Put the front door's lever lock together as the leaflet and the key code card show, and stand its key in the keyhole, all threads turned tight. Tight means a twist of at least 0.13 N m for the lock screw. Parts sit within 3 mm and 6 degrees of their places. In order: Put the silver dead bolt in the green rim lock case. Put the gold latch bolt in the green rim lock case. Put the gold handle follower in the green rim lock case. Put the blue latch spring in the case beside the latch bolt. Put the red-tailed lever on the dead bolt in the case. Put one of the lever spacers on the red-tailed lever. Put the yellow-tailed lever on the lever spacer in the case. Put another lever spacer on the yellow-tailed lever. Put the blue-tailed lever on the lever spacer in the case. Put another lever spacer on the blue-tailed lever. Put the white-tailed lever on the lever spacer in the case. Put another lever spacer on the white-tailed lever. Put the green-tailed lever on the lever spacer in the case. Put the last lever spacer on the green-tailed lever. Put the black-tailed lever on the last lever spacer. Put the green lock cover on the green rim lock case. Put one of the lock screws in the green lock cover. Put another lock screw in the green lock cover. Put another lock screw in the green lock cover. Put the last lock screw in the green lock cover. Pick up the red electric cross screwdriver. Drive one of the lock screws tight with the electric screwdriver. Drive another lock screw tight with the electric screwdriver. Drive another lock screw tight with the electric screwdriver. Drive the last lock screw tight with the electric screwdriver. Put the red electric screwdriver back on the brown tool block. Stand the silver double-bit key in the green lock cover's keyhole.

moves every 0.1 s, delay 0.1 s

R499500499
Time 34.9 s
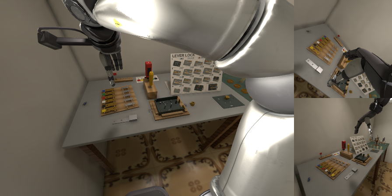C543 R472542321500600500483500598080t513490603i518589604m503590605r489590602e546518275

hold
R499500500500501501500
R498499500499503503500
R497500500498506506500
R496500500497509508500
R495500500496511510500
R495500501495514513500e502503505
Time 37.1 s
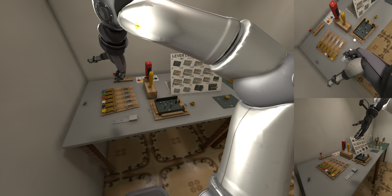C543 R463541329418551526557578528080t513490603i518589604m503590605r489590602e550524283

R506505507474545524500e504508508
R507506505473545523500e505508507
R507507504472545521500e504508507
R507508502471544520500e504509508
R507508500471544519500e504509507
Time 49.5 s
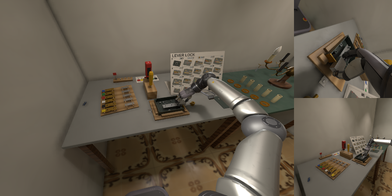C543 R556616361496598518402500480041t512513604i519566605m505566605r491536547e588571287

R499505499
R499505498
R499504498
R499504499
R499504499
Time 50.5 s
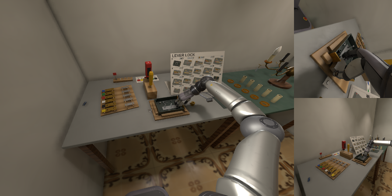C543 R556620361496598518402499480041t512513604i520566605m505567605r491536547e588572287

Rt500506499i500497499m500496499
Rt500499500i500501500m500501500
Rt500498500i500503500m500502500
Rt500497500i500504500m500503500
R499499499t500495500i500505500m500505500r500500501
Rt501493500i500508500m500508500r500499504
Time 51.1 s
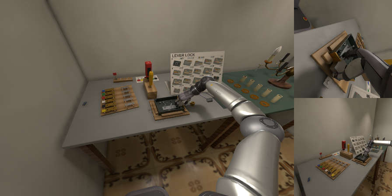C543 R556620361496598518402499480046t512510604i520569605m506569605r491536547e588573287

Rt501496500i500508500m500505500r500498505
Rm499500500r500498506
Rt500501500i500499500m500498500
Ri500495500m500498500r500500503
hold
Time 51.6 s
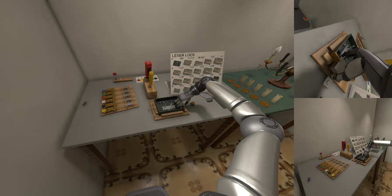C543 R556620361496598518402500480057t513505604i520577605m505573605r491534554e588572287

R499498499
R499494499r500500501
R500490499e501500498
R500485499e501501498
R499482499e500499500
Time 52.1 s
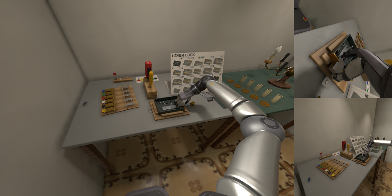C543 R556619361496598518402500480055t513506604i520573605m505573605r491534555e588572287

R499479500e499495499
R498478498500497500500
R497479494500489501500
R496482490499479501500
R494486486498470502500
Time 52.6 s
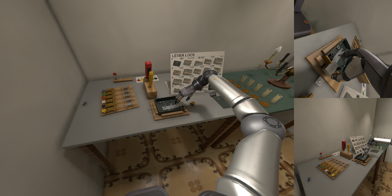C543 R555610360494598518404499473055t513506604i520573605m505573605r491534556e587571288

R493490483498464503500
R492493482498461503500
R493495483499462503500
R494496485499466503500
R494497487499469503500e483494511
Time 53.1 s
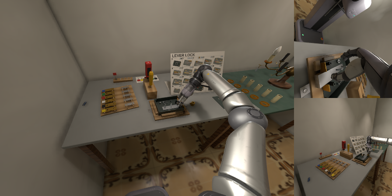C543 R552606352482598509432494427055t513506604i520573605m505573605r491534556e580569294

R494498488499471503500e482483509
R494498489500472503500e479470507
R495498489500472503500e474464506
R496498488501470504500e468461506
R497498487501468504500e463462505
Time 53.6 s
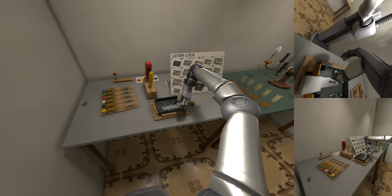C543 R550606348476597500466491406055t513506604i520573605m505573605r491534556e571561298

R497498487501465505500e464468503
R497499486501463505500e472476501
R497500486501462505500e482482498
R497501487501462506500
R499501492502461506500
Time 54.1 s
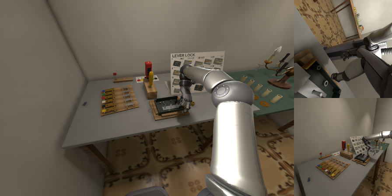C543 R548606342472595487519493402055t513506604i520573605m505573605r491534556e558548299

R502502500502461507500
R505501508503461507500
R507500512503462507500
R507497512503462507500
R507494511503462507500
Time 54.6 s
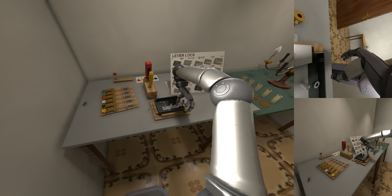C543 R550606343474593473574501433055t513506604i520573605m505573605r491534556e556545299

R506490508504462508500
R504487504504462508500
R502484499505462509500e514478480
R500483495505462509500
R499483492505462509500
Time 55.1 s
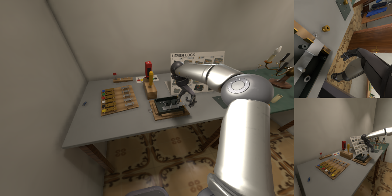C543 R553602345480592465598515485055t513506604i520573605m505573605r491534556e558540294

R497483490505462509500
R496483489506462510500
R496482487506463510500
R496483486506466510500
R495484485505470508500
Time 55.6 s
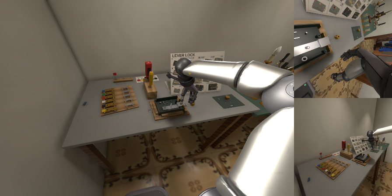C543 R552594341488592464587528542055t513506604i520573605m505573605r491534556e570533282

R496488488503479506500
R497493492502488503500
R498497497
hold
hold
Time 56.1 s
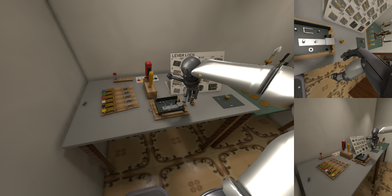C543 R551591337490593465572531563055t513506604i520573605m505573605r491534556e579533274

hold
Ri500501500m500499500
Rt500496501i499505501m499489497
Rt500491500i496511500m499471483
Rt500486499i495514499m499467467
Rt500488498i494511498m500476465
Rm501490476
hold
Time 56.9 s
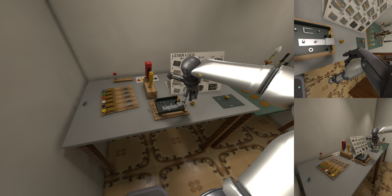C543 R551591337490593465572531562057t512493604i515587605m504539576r491534556e579533274

Rm501499494
Rt500499500m500500496
hold
R499496499e499495500
R499490499e499490500
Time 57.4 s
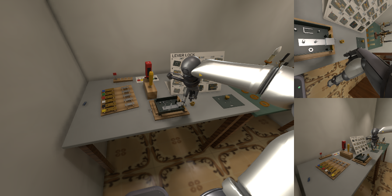C543 R551591337490593465572531562060t512489603i513588604m505537563r491534556e579533274

R499483499e500484500
R499477499e500479500
R499472500e500475500
R499468500e499473499
R499471500e499474500
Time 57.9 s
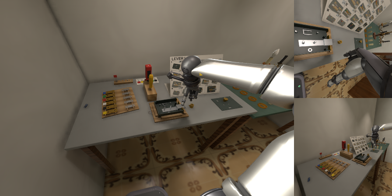C543 R551590337490593465572531562060t512489603i513588604m505537563r491534556e579533273

R499473499e500475500
R499475499e500475500
R499474499e500475500
R499475499e500475500
R499474499e500475500
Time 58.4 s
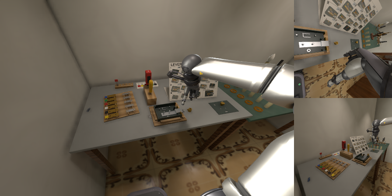C543 R551589337490593465572531562060t513489603i513588604m505537563r491534556e578532273

R499474499e500475500
R499475500e500476501
R499475500e500476501
R499476500e500476501
R499475499e500475500
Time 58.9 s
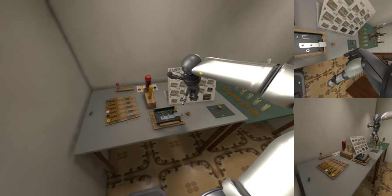C543 R551589337490593465572531562060t513489603i513588604m505537563r491534556e578533273

R499475499e501475500
R499473499e500474500
R499474499e500475500
R499477499e501476501
R499484499e501480502
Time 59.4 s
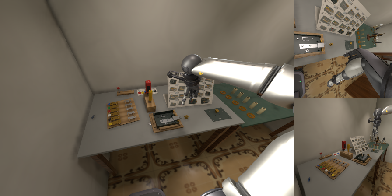C543 R551589337490593465572531562060t513489603i513588604m505537563r491534556e578532273

R499491500
hold
hold
hold
hold
B501499501
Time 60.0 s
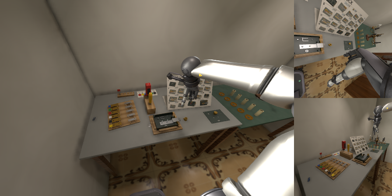C543 R551591337490593465572531562060t512489603i513588604m505537563r491534556e579533274

B502495502
B505488505
B509481508
B512475512
B515470514
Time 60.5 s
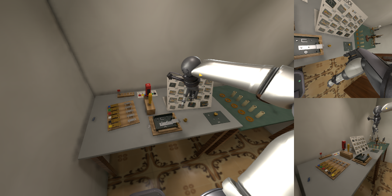C543 R551590338491593465572531562060t513489603i513588604m505537563r491534556e580533275

B518464517
B520459519
B522454522
B525450524
B527446525
